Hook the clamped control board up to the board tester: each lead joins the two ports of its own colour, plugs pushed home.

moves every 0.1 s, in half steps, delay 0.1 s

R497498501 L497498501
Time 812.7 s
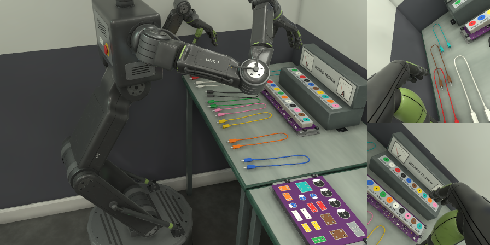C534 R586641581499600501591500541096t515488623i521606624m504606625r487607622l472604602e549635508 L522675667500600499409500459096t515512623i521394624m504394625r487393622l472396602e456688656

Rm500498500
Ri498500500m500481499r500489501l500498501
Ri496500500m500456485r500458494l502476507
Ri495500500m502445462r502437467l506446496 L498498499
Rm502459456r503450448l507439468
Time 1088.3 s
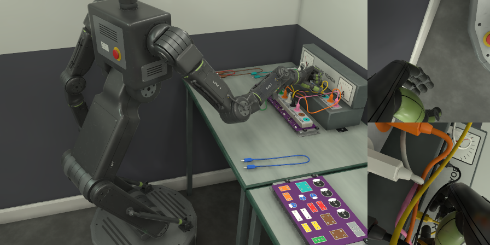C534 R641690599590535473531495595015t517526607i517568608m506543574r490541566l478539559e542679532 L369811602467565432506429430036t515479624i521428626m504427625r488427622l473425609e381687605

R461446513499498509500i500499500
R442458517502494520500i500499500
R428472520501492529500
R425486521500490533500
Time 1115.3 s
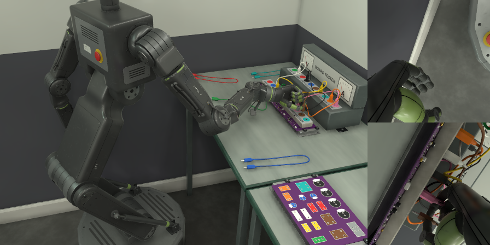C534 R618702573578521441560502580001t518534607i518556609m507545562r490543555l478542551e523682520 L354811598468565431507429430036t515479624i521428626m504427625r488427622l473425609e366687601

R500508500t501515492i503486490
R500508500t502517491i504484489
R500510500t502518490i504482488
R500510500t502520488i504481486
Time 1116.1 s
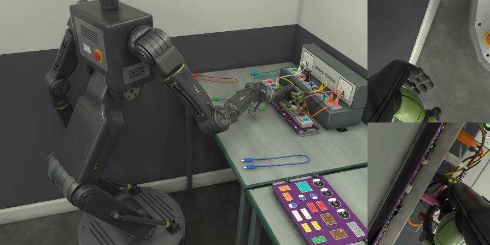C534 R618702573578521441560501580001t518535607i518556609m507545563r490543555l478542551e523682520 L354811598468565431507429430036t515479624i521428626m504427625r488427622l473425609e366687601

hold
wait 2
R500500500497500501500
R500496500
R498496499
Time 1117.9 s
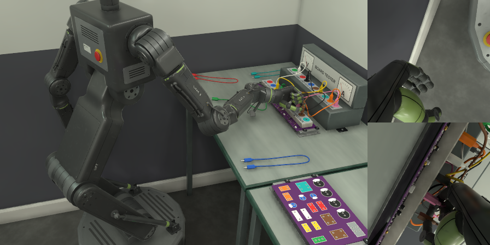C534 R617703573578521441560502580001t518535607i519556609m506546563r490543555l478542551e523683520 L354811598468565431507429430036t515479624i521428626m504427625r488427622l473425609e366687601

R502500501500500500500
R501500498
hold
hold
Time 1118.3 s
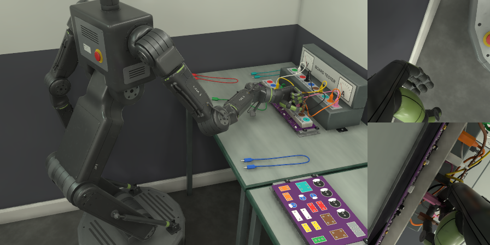C534 R617703573578522441560501580001t518535607i519556609m506546563r490543555l478542551e523683520 L354811598468565431507429430036t515479624i521428626m504427625r488427622l473425609e366687601

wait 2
R499502497497500501500
R498502499
R499504502
R499506502
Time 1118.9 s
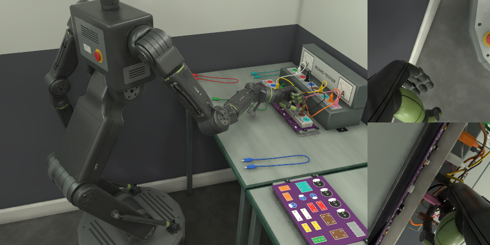C534 R617703573578522441560502580001t518535607i519556609m506546563r490543555l478542551e523683520 L354811598468565431507429430036t515479624i521428626m504427625r488427622l473425609e366687601

hold
R498510499
R500512500
hold
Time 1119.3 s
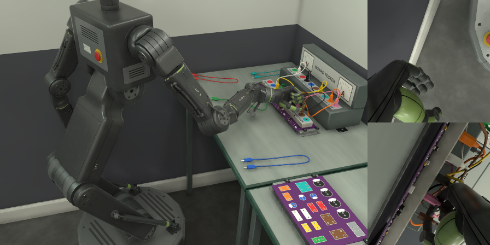C534 R617703573578521441560502580001t518535607i519556610m506546563r490543555l478542551e523683520 L354811598468565431507429430036t515479624i521428626m504427625r488427622l473425609e366687601

hold
R499512497506498509500t503524484i505477482
R500512496517498518500t504526481i506475479
R502512494521498523500t504527480i506475478
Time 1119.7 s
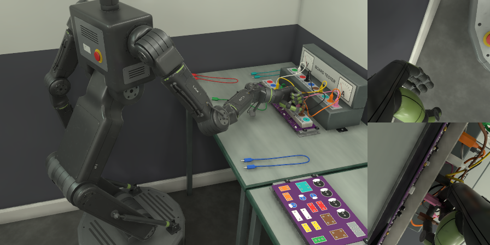C534 R617704573577527442560500580001t518535607i519556610m506546563r490543555l478542551e523682519 L354811598468565431507429430036t515479624i521428626m504427625r488427622l473425609e366687601

R500512496521498523500
R498514496518498516500i507474477
R495518497513500506500
R492522497509500501500
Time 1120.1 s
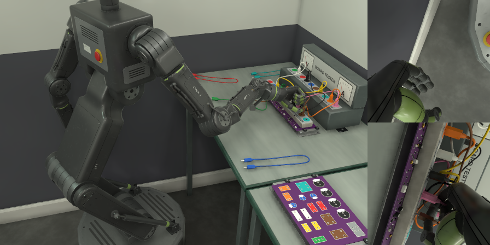C534 R618705572573544448559496580000t516536607i518556610m506546563r490543555l478542551e523682517 L354811597468565431507429430036t515479624i521428626m504427625r488427622l473425609e366687601

R492528497507498500500
R490532496506498499500
R490536494504500500500
R490538494502500501500
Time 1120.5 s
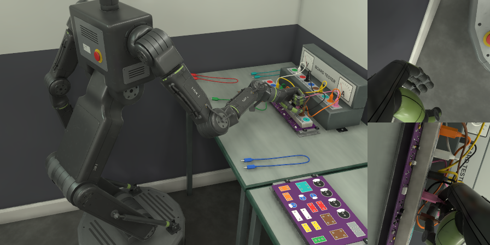C534 R617706572575545451559490580000t515537606i518558610m506546563r490543555l478542551e521683516 L353811597468565431507429430036t515479624i521428626m504427625r488427622l473425609e366687601

R489536491
hold
R491534492498498503500
Rt506523483
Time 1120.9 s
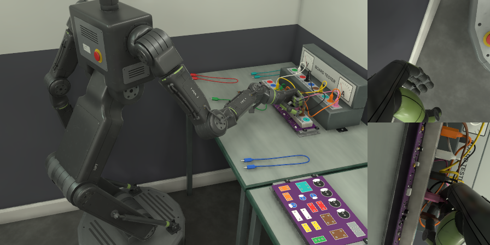C534 R617707572575545452559487580000t515539605i518559610m506546563r490543555l478542551e520683516 L353811598468565431507429430036t515479624i521428626m504427625r488427622l473425609e366687601

hold
hold
R494534494
R497536493
hold
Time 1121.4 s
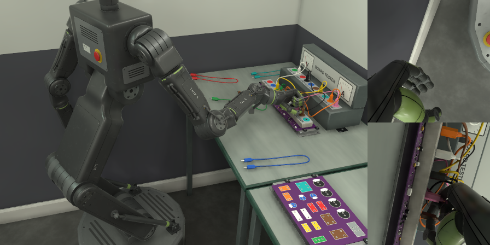C534 R617707572575545452559486580000t515539605i518560610m506546563r490543555l478542551e520684515 L353811598468565431507429430036t515479624i521428626m504427625r488427622l473425609e366687601

R497536493
hold
hold
R498526496494500506500
R499518497490500508500
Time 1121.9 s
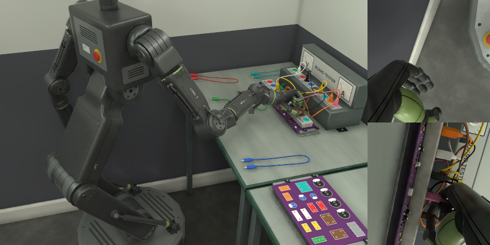C534 R617707572575545452559487580000t515539605i518560610m506546563r490543555l478542551e521683516 L353811598468565431507429430036t515479624i521428626m504427625r488427622l473425609e366687601

R501510498490500508500
R501504498491500506500
R502498501491500504500
R503492502491500504500
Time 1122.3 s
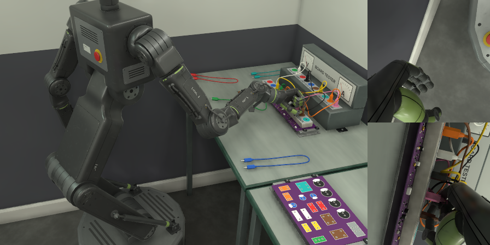C534 R617707572573547450559493580000t516539605i518560610m506545562r490543555l478542551e522682516 L354811598468565431507429430036t515479624i521428626m504427625r488427622l473425609e366687601

hold
R502494501
R502494501
hold
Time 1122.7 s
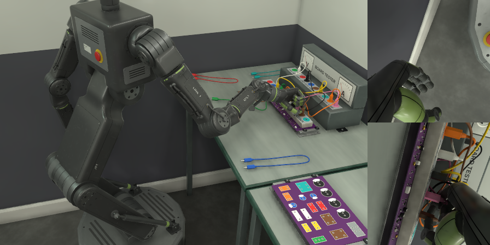C534 R617706572572546449560496580000t518538606i518559610m506545562r490543555l478542551e523682516 L354811597468565431507429430036t515479624i521428626m504427625r488427622l473425609e366687601

R499498502500500500500
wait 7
Ri507472479
Rt503520486i506474481m500499502r500499501l500500501
Rt501509495i503487490m500499505r500499502
Rt500494500i500502497m500498510r500497506l501497505
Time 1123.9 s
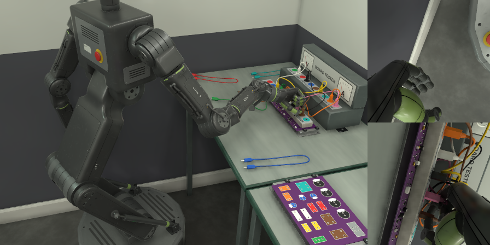C534 R617706572572546449560496580000t518538606i518559610m506544564r490542557l478542551e523682516 L354811598468565431507429430036t515479624i521428626m504427625r488427622l473425609e366687601

Rt499490501i499507498m500499509r500498509l501498505
Rt499489502i499508499m500498506
Rt499492501m500500504l500500502
Rt500498500i500502500m500501504r500500502l500500502
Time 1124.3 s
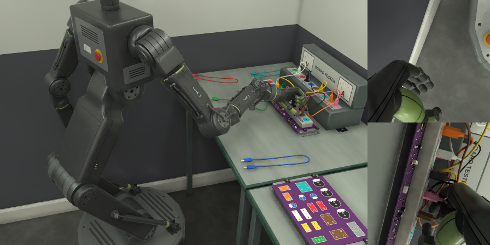C534 R617706572572547449560496580012t517527607i517567608m506542574r490540565l478540556e523682516 L354811597468565431507429430036t515479624i521428626m504427625r488427622l473425609e366687601

hold
Ri500499500l501500502
Rm499501500
R497494505i500499500m499501499
R493478507l500500501
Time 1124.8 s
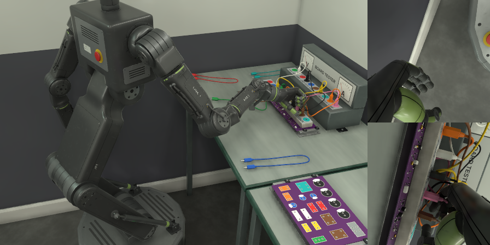C534 R617706572572547449560496580013t517527607i517566608m506544576r490540566l479539559e523682516 L354811597468565431507429430036t515479624i521428626m504427625r488427622l473425609e366687601

R484460514m500500499
R478444519
R464444522506500506500m500499499
R452452524514504516500
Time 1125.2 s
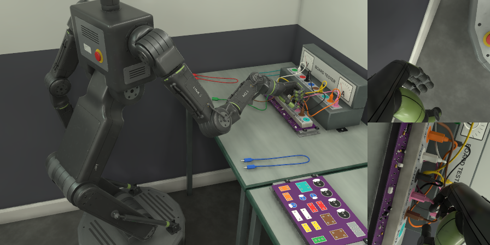C534 R614698574572546449559496580013t517527607i518566608m506544575r490540566l479539559e524681516 L354811597468565431507429430036t515479624i521428626m504427625r488427622l473425609e366687601

R443462526519506522500
R442472527524506525500
R446486530525506528500
R453496537525506528500
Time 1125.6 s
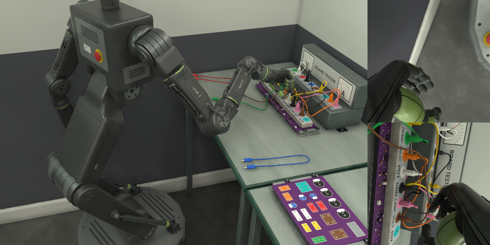C534 R600690581561566456563494578012t517527607i518566608m506543575r490540566l479539559e522683521 L354811598468565431507429430036t515479624i521428626m504427625r488427622l473425609e366687601

R459502545523506527500
R465508551523506527500
R468514553525506528500
R468516553525504528500
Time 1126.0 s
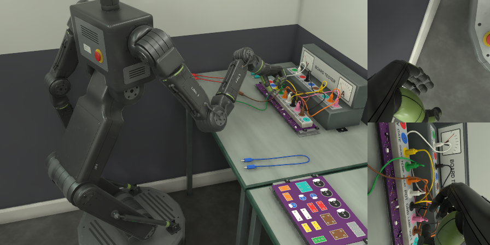C534 R592691590547582466567493574012t517527607i518566608m506543575r490540566l479539559e521685528 L354811598468565431507429430036t515479624i521428626m504427625r488427622l473425609e366687601

R468514553524504525500
R468514553526506526500
R468518551525506528500
R471522550525506528500
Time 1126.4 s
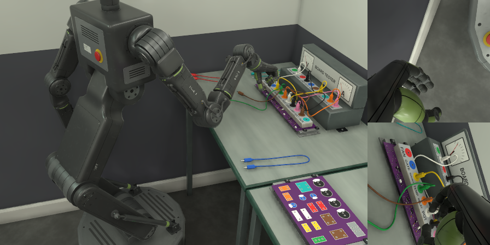C534 R583696603525595483571494570012t517527607i518566608m506543575r490540566l479539559e517687540 L354811598468565431507429430036t515479624i521428626m504427625r488427622l473425609e366687601

R471526550526506526500e491502518
R472528548526506526500e498500503
R473530547524504525500e501500498
R472530548526504526500e500502500
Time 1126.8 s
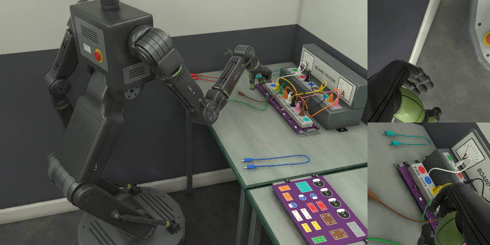C534 R576702615505600501575496566012t517527607i518566608m506543575r490540566l479539559e516687542 L354811598468565431507429430036t515479624i521428626m504427625r488427622l473425609e366687601

R475530543523504524500e497502501
R476530537519504522500e498502496
R483528527517504518500e496502495
R489528517513504513500
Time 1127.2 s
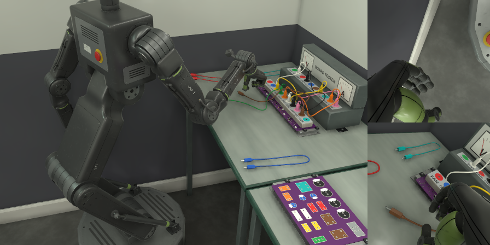C534 R569708624488598517577499563012t517527607i518566608m506543575r490540566l479539559e515687542 L354811598468565431507429430036t515479624i521428626m504427625r488427622l473425609e366687601

R492520512509502508500
R497510505
hold
hold
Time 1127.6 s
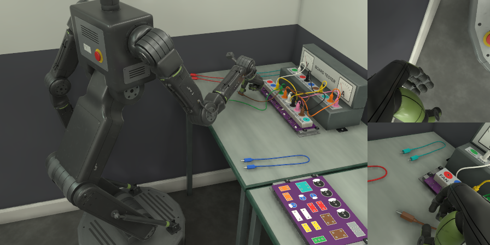C534 R568712627483596522578500562012t517527607i518566608m506543575r490540566l479539559e514688542 L354811598468565431507429430036t515479624i521428626m504427625r488427622l473425609e366687601

hold
hold
R502500497
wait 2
R499500502
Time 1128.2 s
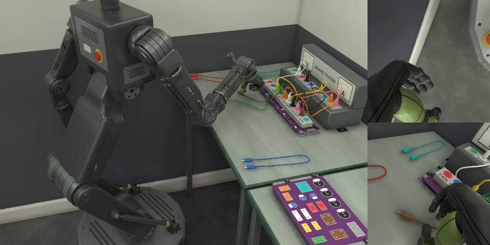C534 R568712626483596522578500562012t517527607i518566608m506543575r490540566l479539559e514688542 L354811598468565431507429430036t515479624i521428626m504427625r488427622l473425609e366687601

R492506512502502501500e505498496
R486516522502504501500e507498497
R484522525502504501500e500500504
R483522527502504501500e498500506
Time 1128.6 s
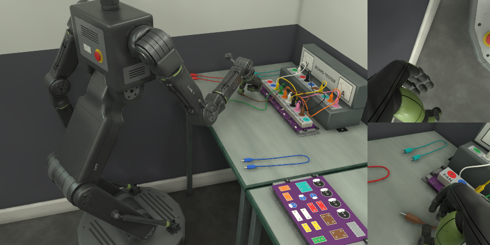C534 R566715630483596523579500561012t517527607i518566608m506543575r490540566l479539559e514688542 L354811598468565431507429430036t515479624i521428626m504427625r488427622l473425609e366687601

R486524522e502498501
R492524512e502498497
R498520503e500500496
R500516500
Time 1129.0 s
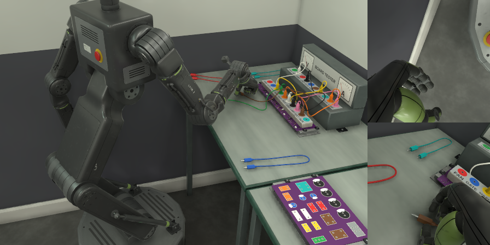C534 R564720633483596524580500560012t517527607i518566608m506543575r490540566l479539559e514688542 L354811598468565431507429430036t515479624i521428626m504427625r488427622l473425609e366687601

R501508498
hold
hold
Rt500505500i501495500
R500504500
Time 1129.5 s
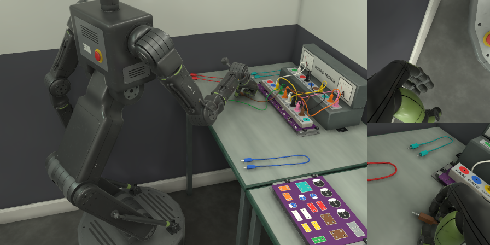C534 R564721633483596524580500560011t518528606i518565608m506543575r490540566l479539559e514688541 L354811598468565431507429430036t515479624i521428626m504427625r488427622l473425609e366687601

R500506500i500495500
Ri500495500
R500508500i500495500
Rt500502500i501495500
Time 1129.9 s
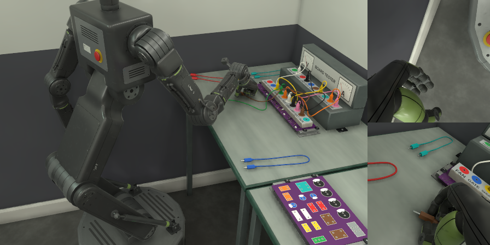C534 R564721633483596524580499560004t518532606i518560608m506543574r490540566l479539559e514688541 L354811598468565431507429430036t515479624i521428626m504427625r488427622l473425609e366687601

Rt500499500i500499500
Rt500506497i501494496m500500498r500500498l500500499
Rt501513493i502488492m500500497r500500497l500500497
R499508497t502518491i504484490m500500497r500500497l501500497
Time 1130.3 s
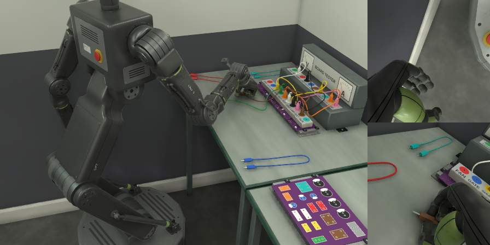C534 R564721633483596524580499560002t518533605i519557607m506543573r490540565l478540559e514688541 L354811598468565431507429430036t515479624i521428626m504427625r488427622l473425609e366687601

R501508498i503485491m500500497r500500497
Rt501517492i503484491m500500497r500500497l501501498
Rm500500497r500500497l501500498
R500510500m500500497r500500497l500500498
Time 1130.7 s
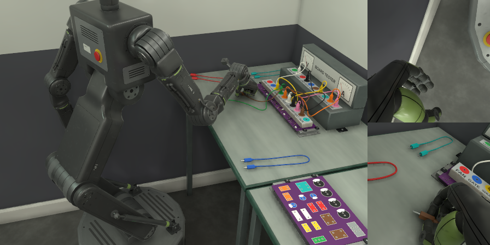C534 R564721633483595524580499560000t518535605i519557606m506543569r490540562l479540556e514688541 L354811598468565431507429430036t515479624i521428626m504427625r488427622l473425609e366687601

R500510500m500500497r500500497l500500498
hold
Rt502516491m500500497r500501498l500501498
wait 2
R502494501t501514493i502486492m500501498r500501499l500501499
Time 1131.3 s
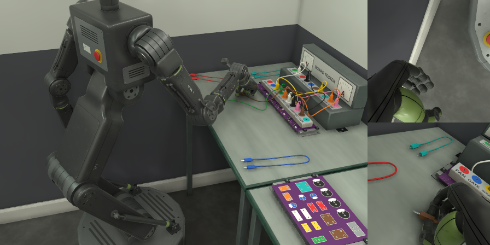C534 R564721633483595524580499560000t519535605i519557607m506543564r490541558l478541552e514688541 L354811598468565431507429430036t515479624i521428626m504427625r488427622l473425609e366687601

R501484498t501512494i502487493
R507466493496498495500t501511495i502488494m500501499l500501499
R517448485492496490500t500507497i501492496r499501499
R525436476489494484500t500503499i501496498
